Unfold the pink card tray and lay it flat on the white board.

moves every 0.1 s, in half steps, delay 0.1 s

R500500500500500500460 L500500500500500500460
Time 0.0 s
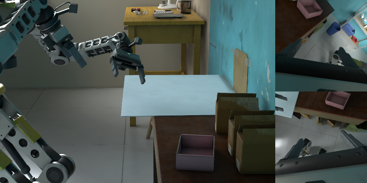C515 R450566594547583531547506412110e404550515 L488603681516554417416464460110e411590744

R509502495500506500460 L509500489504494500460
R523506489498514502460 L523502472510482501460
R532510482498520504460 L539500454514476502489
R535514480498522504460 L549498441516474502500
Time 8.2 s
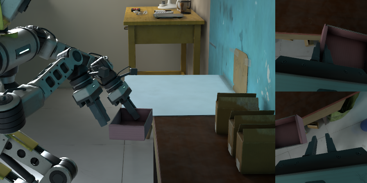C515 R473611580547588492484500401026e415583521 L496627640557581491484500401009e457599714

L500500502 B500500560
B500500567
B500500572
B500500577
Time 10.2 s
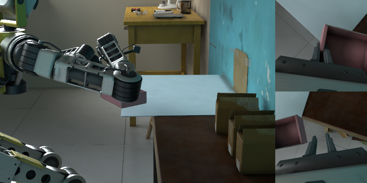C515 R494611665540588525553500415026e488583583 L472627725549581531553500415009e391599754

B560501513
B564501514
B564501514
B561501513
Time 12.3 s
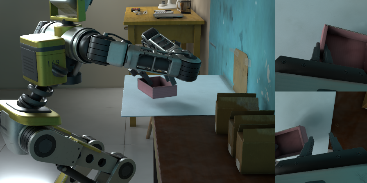C515 R530616716539590518530505405046e539582643 L510634776553582520534500406009e414596791

R468528569503538506500e482474589 L504528553500532500500
R470526569505538509500e477480582 L502532534500524500500
R470526567505538509500e469498577 L500534520500512500500
R471526561503538508500 L499532508
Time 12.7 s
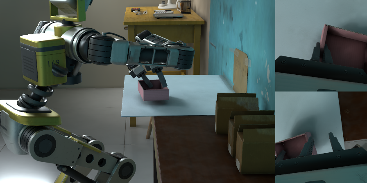C515 R524622731538592508501508400046e535577662 L511640787556582507513500401009e409594793

R474524555503538508500 L502524502
R479522546503538506500
R482524538505538507500
R487526523505538509500
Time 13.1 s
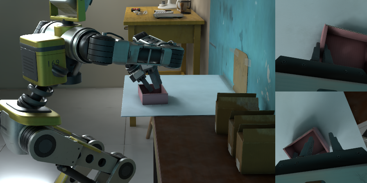C515 R518627742534594500473510404046e527580676 L511645788557582507511500401009e408595792

R493526509503536508500
R498516502502522504500
hold
hold
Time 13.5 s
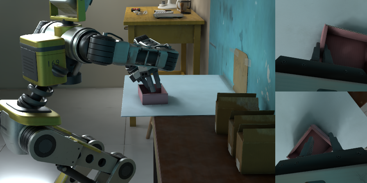C515 R516632746528596494450510414046e523583680 L511645788557582507511500401009e408595792

R512532499
R520558500502498500474
R516548500
R506518503500500500500 L498506500
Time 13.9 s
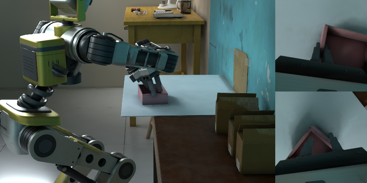C515 R518638745528596495450510414044e523586679 L511645788557582507511500401009e408595792

R504508500498506500500 L498506500500500502500
R504508498500510498500
R504510498502510486492
R506510499503508472500
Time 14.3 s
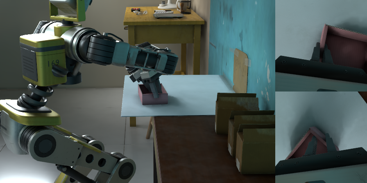C515 R519640746529596496451511414026e522587679 L511645788557582506511500401009e409595792

R508510499504510462500
R510510499505512460504
R510510501507512460500
R510508501504510462523
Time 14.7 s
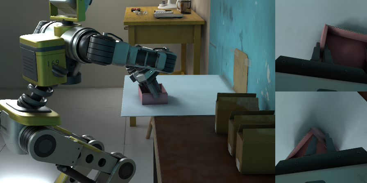C515 R519640746548588498455523414025e521586681 L512645788557582506510500401009e409595792

R510500501495500477500
R498482500482484496522
R482474500475476507500
R467474506473474511500e489466523
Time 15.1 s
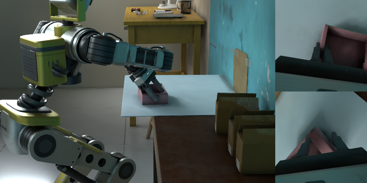C515 R520639746560580497463525411070e519585684 L511645788557582506511500401009e408595792

R470480513473474511500e485460528
R482486516475476509500e483470524
R491494511485484506500e488486515
hold
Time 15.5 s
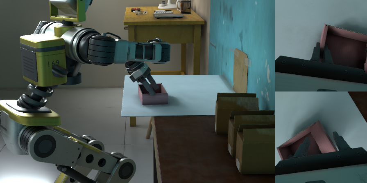C515 R514635748555583492481503402070e516578689 L511645788557582506511500401009e408595792

hold
hold
hold
R500520502489490505500
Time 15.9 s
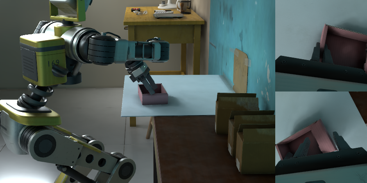C515 R514634748555583492482502402070e516578689 L511645788557582506511500401009e408595792

R500540502477478507500
R502548502473472509500
R506544499475472511500
R510524487477474511500
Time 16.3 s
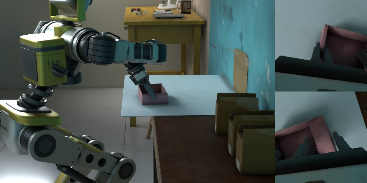C515 R514642749552585487498486401070e513580691 L511645788557582506511500401009e408595792

R511502477479478508500
R507482475487488505500
R505472476498496502500
R503470472512500501500
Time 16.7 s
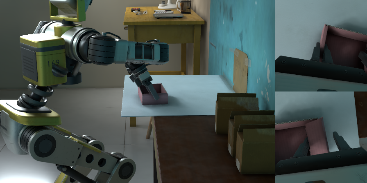C515 R516641744549586484511475404070e517578688 L511645787557582506511500401009e408595792

R506474466524500503493
R506482462534500504500
R504490464534502504482
R504500468522502502500
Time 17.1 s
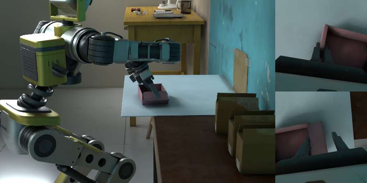C515 R517637737548588500512494401051e526577678 L511645787557582506511500401009e408595792

R503510472508500501482
R503524476
R502532480498500502482
R502530486
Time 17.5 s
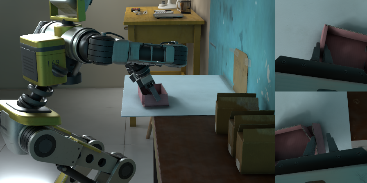C515 R518640732547588506512501401018e531578670 L511645787557582506511500401009e408595792

R501522494500500500486
R500514504
R499506508
R499492512
